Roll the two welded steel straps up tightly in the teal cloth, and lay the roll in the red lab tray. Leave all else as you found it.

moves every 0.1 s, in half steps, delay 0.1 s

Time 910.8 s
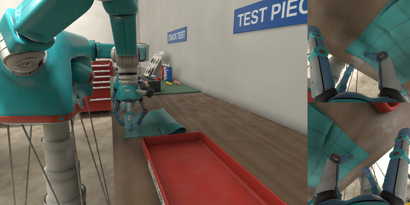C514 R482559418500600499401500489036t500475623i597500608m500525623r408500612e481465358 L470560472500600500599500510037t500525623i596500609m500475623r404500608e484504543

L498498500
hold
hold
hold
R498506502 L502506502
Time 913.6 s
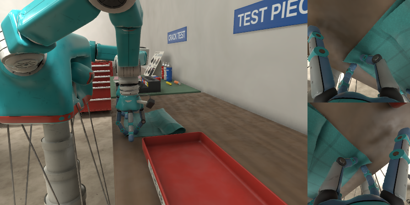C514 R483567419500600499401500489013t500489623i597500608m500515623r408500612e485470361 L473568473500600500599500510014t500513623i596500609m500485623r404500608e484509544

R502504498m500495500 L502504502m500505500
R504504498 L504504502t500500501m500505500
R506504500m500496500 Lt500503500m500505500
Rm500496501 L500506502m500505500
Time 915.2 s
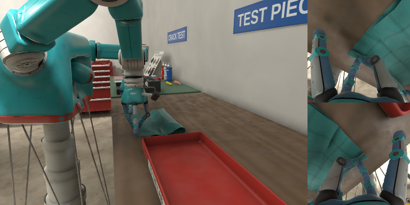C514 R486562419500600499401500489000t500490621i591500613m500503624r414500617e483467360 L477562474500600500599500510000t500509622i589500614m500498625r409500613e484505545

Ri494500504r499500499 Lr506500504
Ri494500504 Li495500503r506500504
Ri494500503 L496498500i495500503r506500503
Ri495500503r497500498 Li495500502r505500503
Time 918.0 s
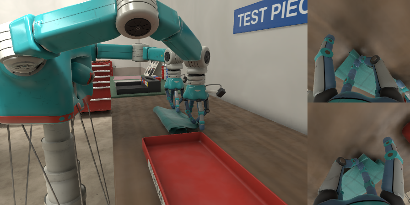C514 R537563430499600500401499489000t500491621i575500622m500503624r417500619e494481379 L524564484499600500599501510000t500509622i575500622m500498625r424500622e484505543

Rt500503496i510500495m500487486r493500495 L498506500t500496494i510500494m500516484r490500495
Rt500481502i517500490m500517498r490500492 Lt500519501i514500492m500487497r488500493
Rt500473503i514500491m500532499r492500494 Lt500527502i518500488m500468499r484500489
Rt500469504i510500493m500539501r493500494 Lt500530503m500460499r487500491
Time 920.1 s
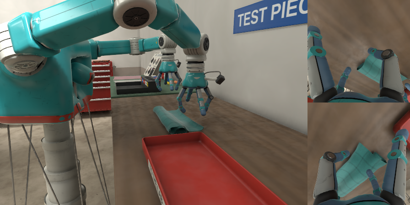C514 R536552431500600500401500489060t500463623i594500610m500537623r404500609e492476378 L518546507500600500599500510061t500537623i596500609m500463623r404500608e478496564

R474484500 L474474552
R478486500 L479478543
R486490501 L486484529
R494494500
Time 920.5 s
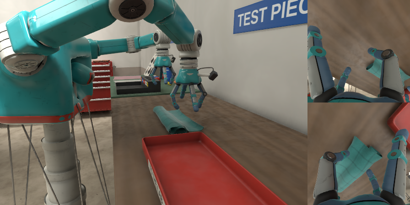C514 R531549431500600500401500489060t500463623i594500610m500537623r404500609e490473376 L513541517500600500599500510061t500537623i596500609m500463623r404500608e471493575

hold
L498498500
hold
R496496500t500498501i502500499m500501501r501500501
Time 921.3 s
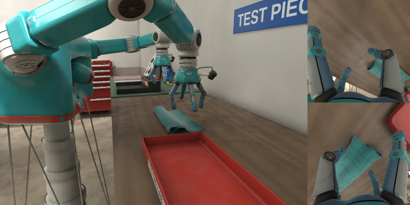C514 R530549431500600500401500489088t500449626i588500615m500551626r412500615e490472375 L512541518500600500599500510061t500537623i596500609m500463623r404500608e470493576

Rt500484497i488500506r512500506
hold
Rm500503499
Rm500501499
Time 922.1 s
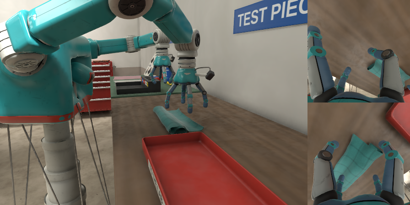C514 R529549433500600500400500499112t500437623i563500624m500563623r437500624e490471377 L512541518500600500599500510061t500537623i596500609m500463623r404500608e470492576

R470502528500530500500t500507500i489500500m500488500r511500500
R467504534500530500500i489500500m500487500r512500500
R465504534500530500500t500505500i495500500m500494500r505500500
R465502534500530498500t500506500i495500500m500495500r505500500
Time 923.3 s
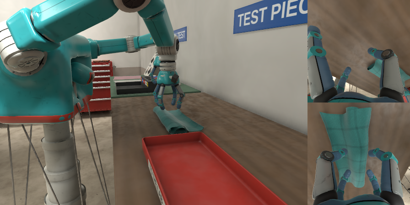C514 R515552447500600500416500555070t500456623i540500623m500540623r460500623e489465388 L512541518500600500599500510061t500537623i596500609m500463623r404500608e470492576

Rm500505500
R498500502
R493514512
R488528521
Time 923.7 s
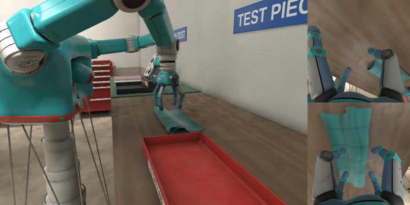C514 R515552447500600500416500554079t500454623i547500623m500546623r454500623e489466388 L512541518500600500599500510061t500537623i596500609m500463623r404500608e470492576

R488538523
R491544517
R493542510
R496534502
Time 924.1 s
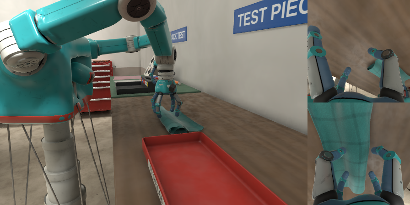C514 R513562452500600500416500554079t500454623i547500623m500547623r454500623e491470393 L512541518500600500599500510061t500537623i596500609m500463623r404500608e470492576

R498524500
R498516500
R498508500
hold
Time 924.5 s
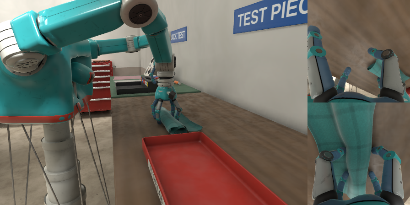C514 R513567452500600500416500554079t500454623i547500623m500547623r453500623e493474395 L512541518500600500599500510061t500537623i596500609m500463623r404500608e470492576

hold
Rt500504500i496500500m500496500r504500500
R498500500500500500500t500512500i488500500m500488500r512500500
R500500500
Rt500512500i488500500m500488500r512500500
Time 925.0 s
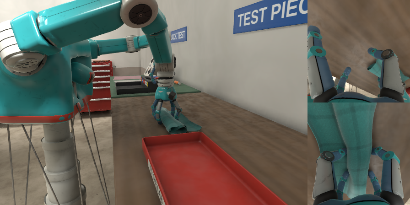C514 R513567452500600500416500555069t500459624i541500623m500541623r458500623e493474395 L512541518500600500599500510061t500537623i596500609m500463623r404500608e470492576

Rt500513500i488500500m500488500r512500500
Rt500513500i487500500m500488500r512500500
Rt500503500i487500500m500488500r513500500
Rt500498499i493500499m500491499r514500499
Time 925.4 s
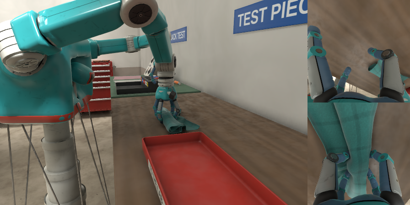C514 R513567452501600500416501555050t500468625i531500624m500532624r467500624e493474395 L512541518500600500599500510061t500537623i596500609m500463623r404500608e470492576

Rt500516494i480500492m500480493r519500493
Rt500530487i465500480m500466481r534500482
Rt500538480i456500469m500456469r544500470
Rt500535481m500457470
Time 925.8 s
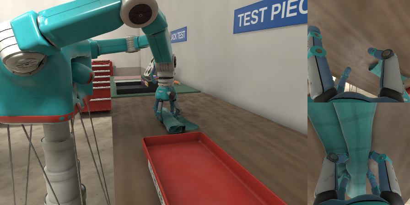C514 R513567452500600500416500555045t500470623i528500624m500529623r470500623e493474395 L512541518500600500599500510061t500537623i596500609m500463623r404500608e470492576

R498500498m500458471r542500472
Ri458500471m500458472
hold
Rt500533482r542500473
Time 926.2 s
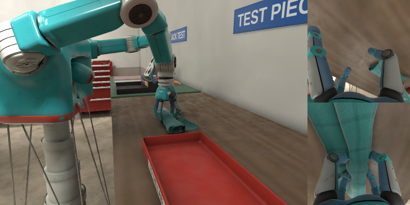C514 R513567452500600500416500555044t500471623i528500623m500528623r470500623e493474395 L512541518500600500599500510061t500537623i596500609m500463623r404500608e470492576

hold
hold
hold
hold
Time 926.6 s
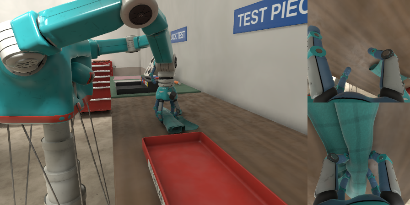C514 R514567452500600500416500555043t500471623i528500623m500528623r471500623e493474395 L512541518500600500599500510061t500537623i596500609m500463623r404500608e470492576

hold
hold
hold
hold
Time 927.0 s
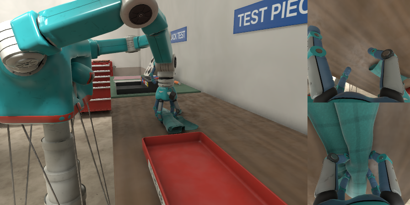C514 R513567452500600500416500555043t500472623i528500623m500528623r471500622e493474395 L512541518500600500599500510061t500537623i596500609m500463623r404500608e470492576

R498498500
R498490500
R498478500
R498460502
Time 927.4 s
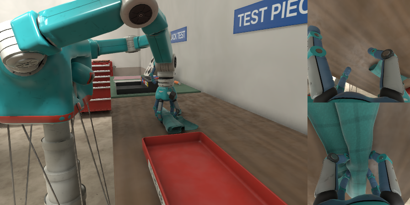C514 R513567452500600500416500555043t500472623i528500623m500528623r471500622e493474395 L512541518500600500599500510061t500537623i596500609m500463623r404500608e470492576

R496442502
R496430500 L496496500
R498416496
R495412488
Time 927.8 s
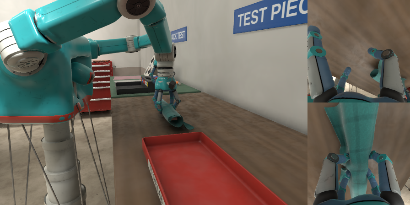C514 R513556451500600500416500555043t500471623i528500623m500528623r471500622e491469392 L512541518500600500599500510061t500537623i596500609m500463623r404500608e470492576

R492420477e478456470
R490436471e480464468
R494450471e484474471
R495472482e489486483
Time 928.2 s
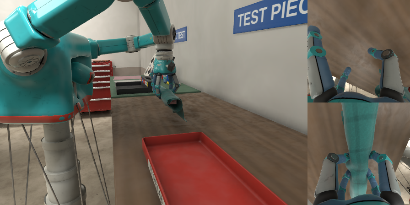C514 R512541447500600500416500554043t500471623i528500623m500528623r471500623e487460386 L512540518500600500599500510061t500537623i596500609m500463623r404500608e470492576

R496486494
hold
hold
hold
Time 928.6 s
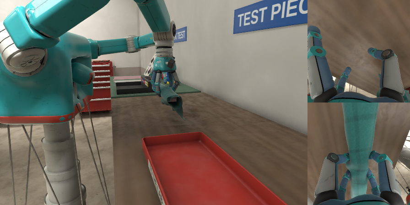C514 R512540445500600500416500554043t500471623i528500623m500528623r471500623e485458384 L512541518500600500599500510061t500537623i596500609m500463623r404500608e470493576

R498492476
R498492450
R497492430500500506500
R498492422497500512500
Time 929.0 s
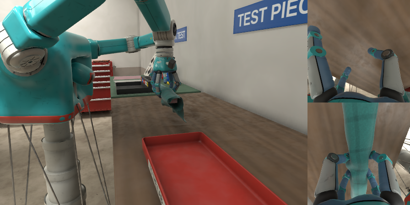C514 R512540438499600500416500554043t500471623i528500623m500528623r471500623e484458379 L512541518500600500599500510061t500537623i596500609m500463623r404500608e470493576

R499492412495500516500
R497492402497502518500
R498492396497500518500
R494492395495500518500
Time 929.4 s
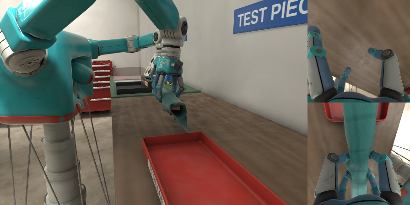C514 R512540418488599498417491555043t500471623i528500623m500528623r471500623e481460365 L512541518500600500599500510061t500537623i596500609m500463623r404500608e470493576

R496490393495500516500e474508444
R496492393497500516500e474508450
R498490394497500518500
R496492393495500518500
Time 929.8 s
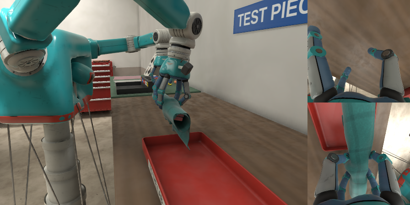C514 R512540395476597495419482556043t500471623i528500623m500528623r471500623e476463352 L512541518500600500599500510061t500537623i596500609m500463623r404500608e470492576

R498490394497498518500
R496492393497498518500
R498494398495498518500
R497498400495500518500
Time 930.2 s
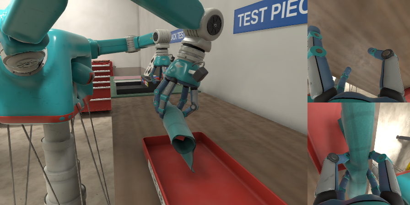C514 R511539372463593493422473556043t500471623i528500623m500528623r470500623e471467343 L512541518500600500599500510061t500537623i596500609m500463623r404500608e470492576

R502502414495500516500e502514494
R504506424495500514500e506512500
R503506438
R502508448
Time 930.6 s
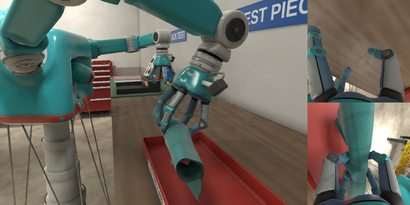C514 R512542354453588491425466557043t500471623i528500623m500528623r470500623e471470341 L512541518500600500599500510061t500537623i596500609m500463623r404500608e470492576

R501508458
R502504472
R501498486
hold
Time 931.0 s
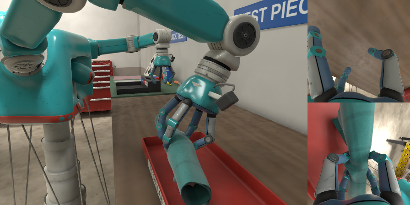C514 R513545345453588491425466557043t500471623i528500623m500528623r470500623e470473339 L512541518500600500599500510061t500537623i596500609m500463623r404500608e470492576

R498492500
hold
hold
hold
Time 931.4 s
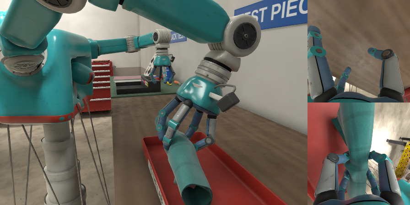C514 R513545345453588490425466557043t500471623i528500623m500528623r470500623e470473339 L512541518500600500599500510061t500537623i596500609m500463623r404500608e470492576

hold
hold
hold
hold
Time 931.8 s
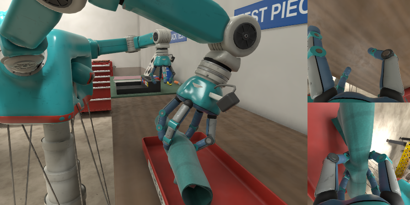C514 R513545345453588490425466557043t500471623i528500623m500528623r470500623e470473339 L512541518500600500599500510061t500537623i596500609m500463623r404500608e470492576

hold
hold
hold
hold
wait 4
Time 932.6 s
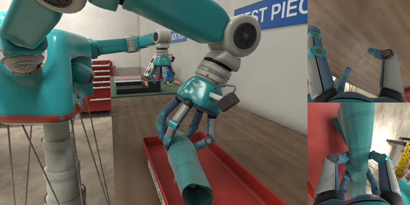C514 R513545345453588490425466557043t500471623i528500623m500528623r470500623e470473339 L512541518500600500599500510061t500537623i596500609m500463623r404500608e470492576

hold
R504502502
R510512503
R516518505
R520520505
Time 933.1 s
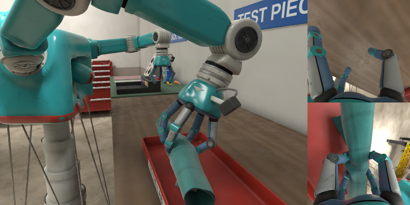C514 R514547345453588490425466557043t500471623i528500623m500528623r470500623e472475340 L512541518500600500599500510061t500537623i596500609m500463623r404500608e470492576

R524522506
R525522508500500498500
R527520508503500490500
R526518506503500482500
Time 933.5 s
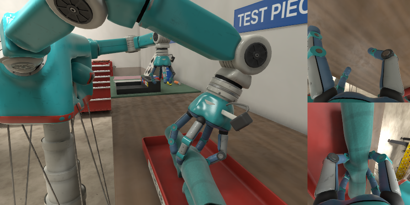C514 R520554347454588491425466557043t500471623i528500623m500528623r470500623e477479344 L512541518500600500599500510061t500537623i596500609m500463623r404500608e470492576

R524518504504500472500
R522518506506500466500
R522516506507500464500
R520514503507500464500
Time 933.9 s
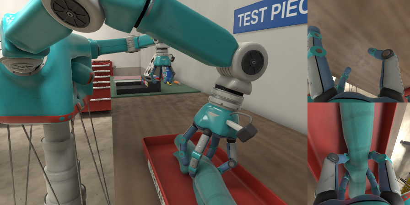C514 R526560348470595494420479556043t500471623i528500623m500528623r470500623e475480341 L512541518500600500599500510061t500537623i596500609m500463623r404500608e470492576

R514512503507500462500
R510510505507500464500
R506508504506500478500
R504510502m500459472r542500473
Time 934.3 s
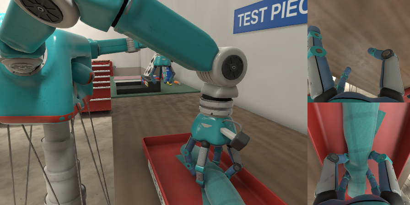C514 R530564349497600498417498556043t500471623i528500623m500528623r470500623e468479334 L512541518500600500599500510061t500537623i596500609m500463623r404500608e470492576

Rt500523490i468500483m500469483r532500484
R498506500502498500500t500503498i493500496m500493496r509500497
Rt500488500i512500500m500512500r490500500
Rt500486501i514500500m500515500r487500501
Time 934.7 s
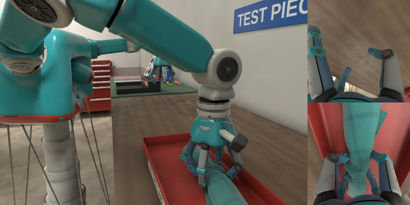C514 R531565349501600500417501555044t500471623i529500623m500529623r470500623e467479334 L512541518500600500599500510061t500537623i596500609m500463623r404500608e470493576

Rt500485501i516500500m500516500r485500501
Rt500492500i511500500m500510500r487500500
Rt500498500i503500500m500503500r490500500
Rt500501500r498500500
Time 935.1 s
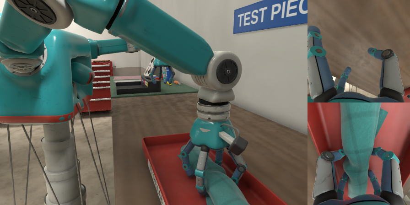C514 R531566349500600500416500555074t500456623i544500623m500543623r457500623e467480334 L512541518500600500599500510061t500537623i596500609m500463623r404500608e470493576

Ri498500500m500499500r503500500
Rt500501500m500499500
hold
Rr502500500
hold
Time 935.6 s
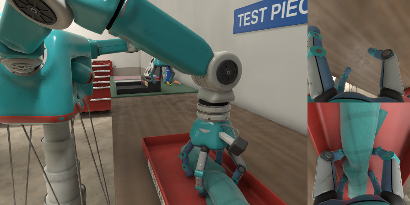C514 R531566349500600500416500555073t500457623i543500623m500543623r456500623e467480334 L512541518500600500599500510061t500537623i596500609m500463623r404500608e470492576

R498496500
R498488500
R498476500e496486502
R498462500
R498448500
